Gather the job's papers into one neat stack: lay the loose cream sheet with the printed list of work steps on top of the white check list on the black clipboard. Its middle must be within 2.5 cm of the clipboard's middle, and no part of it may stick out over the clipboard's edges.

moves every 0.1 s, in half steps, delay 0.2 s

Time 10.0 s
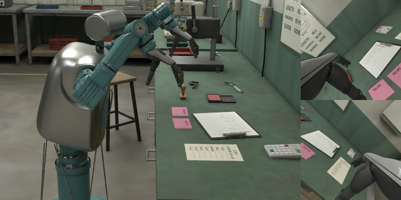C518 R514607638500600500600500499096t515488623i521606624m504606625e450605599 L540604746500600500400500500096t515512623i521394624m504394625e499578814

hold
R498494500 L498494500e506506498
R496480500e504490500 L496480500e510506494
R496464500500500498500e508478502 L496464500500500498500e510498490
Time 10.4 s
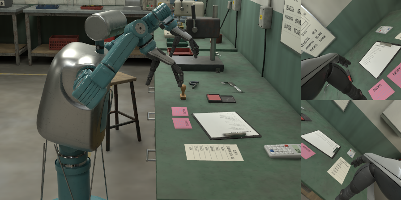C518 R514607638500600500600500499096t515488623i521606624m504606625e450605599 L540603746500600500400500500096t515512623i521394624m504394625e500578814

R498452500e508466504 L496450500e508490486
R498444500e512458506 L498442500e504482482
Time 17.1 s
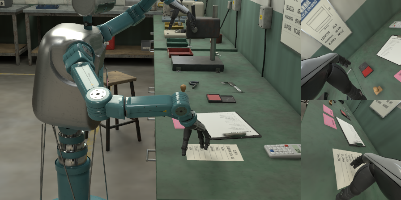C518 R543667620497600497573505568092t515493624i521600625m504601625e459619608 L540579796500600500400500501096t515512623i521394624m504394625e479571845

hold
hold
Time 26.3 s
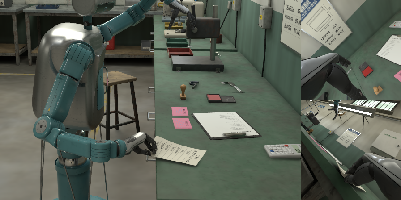C518 R503670622564567538558426534000t516538625i522549625m505549626e405655636 L540579796500600500400500500096t515512623i521394624m504394625e479571845

hold
R512478500498500502500
R526454500496500506500
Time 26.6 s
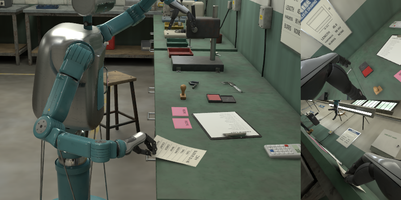C518 R503670622564567538558426534000t516538625i522549625m505549626e405655636 L540579796500600500400500500096t515512623i521394624m504394625e479571845

R542432504492502510500e508470452
R554422508492504514500
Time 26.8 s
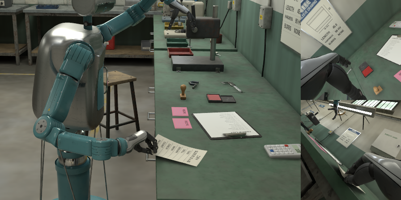C518 R506665622562569537560428535000t516538625i522549625m505549626e406654634 L540579796500600500400500500096t515512623i521394624m504394625e479571845

R564418512492506514500
R570420518492508512500
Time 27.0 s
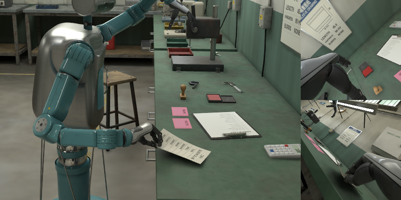C518 R511657623559574534564432537000t516538625i522549625m505549626e407650627 L540579796500600500400500500096t515512623i521394624m504394625e479570845

R574428526494510510500
R576436532496512510500
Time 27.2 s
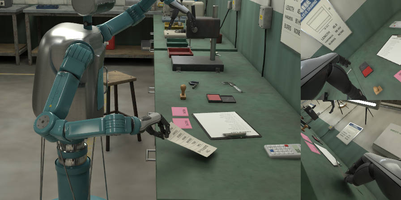C518 R519649624556577530568437537000t516538625i522549625m505549626e412645620 L540579796500600500400500500096t515512623i521394624m504394625e479571845

R580446538496516510500
R584454544496518508500
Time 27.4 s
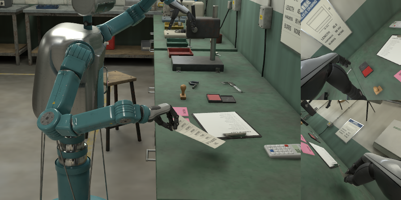C518 R527642628554580526572440535000t516538625i522549625m505549626e417639613 L540579796500600500400500500096t515512623i521394624m504394625e479571845

R586466550498518506500
R586476554498520504500e590468484
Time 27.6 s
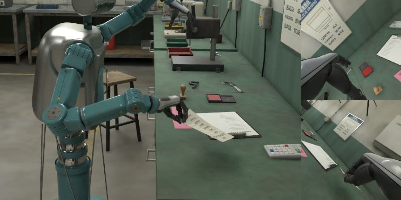C518 R535637632552583522576444531000t516538625i522549625m505548626e424632608 L540579796500600500400500500096t515512623i521394624m504394625e479570845

R584484558498522502500e598514516
R582488564500524500500
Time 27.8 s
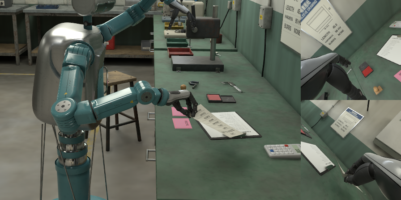C518 R542635636552584519579445528000t516538625i522549625m505548626e429628606 L540579796500600500400500500096t515512623i521394624m504394625e479570845

R578494574500526500500
R572496582500526502500
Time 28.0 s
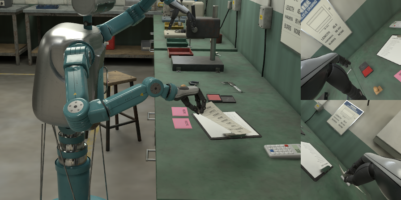C518 R551634642552584514581446522000t516538625i522549625m505548626e439629607 L540579796500600500400500500096t515512623i521394624m504394625e479570845

R562498590500526502500
R552500596500528500500
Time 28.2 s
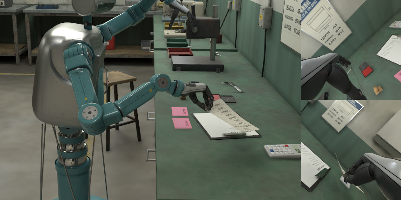C518 R561633652553585508584447512000t516538625i522549625m505548626e456638618 L540579796500600500400500500096t515512623i521394624m504394625e479570845

R544500602498528500500
R536502604498528500500
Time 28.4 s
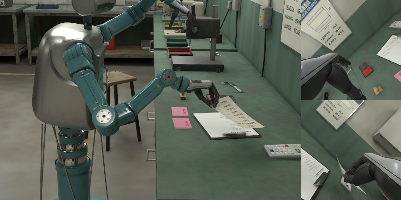C518 R566633662553585503585447503000t516538625i522549625m505548626e466642628 L540579796500600500400500500096t515512623i521394624m504394625e479570845

R530504606500528500500
R524506608500526500500
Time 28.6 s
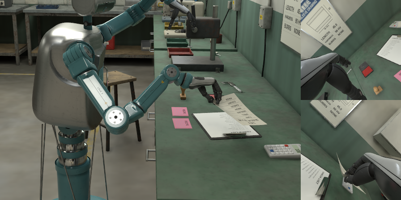C518 R570633672553585497585447495000t516538625i522549625m505548626e474645640 L540579796500600500400500500096t515512623i521394624m504394625e479570845

R518506608500526498500e546498608
R512506608498526498500e546478588
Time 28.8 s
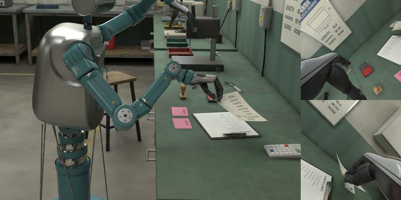C518 R572633680552585493584447488000t516538625i522549625m505548626e477646646 L540579796500600500400500500096t515512623i521394624m504394625e479570845

R508506608498526498500e550462576
R506506604500526498500e542460586
